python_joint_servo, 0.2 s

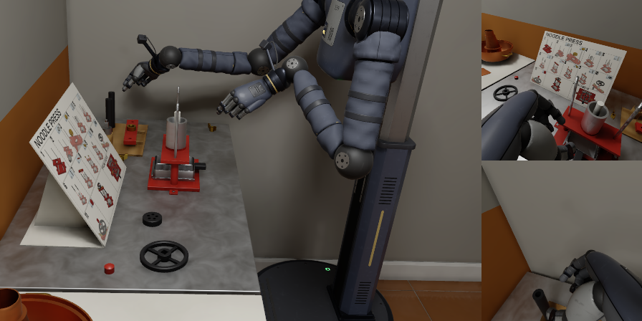R joints 33 19 -23 70 -20 -67 122, 710 -353 166, 68 5 -73, 7 -100 0, 28, tips 15 17 124, 15 76 125, 6 43 75, -10 40 66, -22 39 60. L joints 3 16 -56 135 -36 -94 107, 393 34 239, 48 -46 -75, -70 -71 -1, 18, tips 15 -24 124, 15 -70 125, 6 -43 74, -10 -40 66, -22 -39 59. Torso joints 783. Base. Camera 525 1421 738, -12 -90 -42, -99 9 9
right.servo_j([0.571, 0.329, -0.401, 1.217, -0.347, -1.178, 2.133])
right.gripper.move(0.028)
right.move_thumb(0.015, 0.017, 0.124)
right.move_index(0.015, 0.076, 0.125)
right.move_middle(0.006, 0.043, 0.075)
right.move_ring(-0.010, 0.040, 0.066)
right.move_little(-0.022, 0.039, 0.060)
left.servo_j([0.046, 0.281, -0.980, 2.361, -0.621, -1.637, 1.875])
left.gripper.move(0.018)
left.move_thumb(0.015, -0.024, 0.124)
left.move_index(0.015, -0.070, 0.125)
left.move_middle(0.006, -0.043, 0.074)
left.move_ring(-0.010, -0.040, 0.066)
left.move_little(-0.022, -0.039, 0.059)
torso.move(0.783)
base.move(0.000, 0.000, 0.000)

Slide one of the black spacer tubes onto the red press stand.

right.servo_j([0.616, 0.299, -0.410, 1.106, -0.367, -1.123, 2.154])
right.gripper.move(0.020)
right.move_thumb(0.015, 0.025, 0.124)
right.move_index(0.015, 0.070, 0.125)
right.move_middle(0.006, 0.043, 0.074)
right.move_little(-0.021, 0.039, 0.060)
left.servo_j([0.047, 0.282, -0.978, 2.359, -0.618, -1.636, 1.875])
left.move_little(-0.021, -0.039, 0.059)
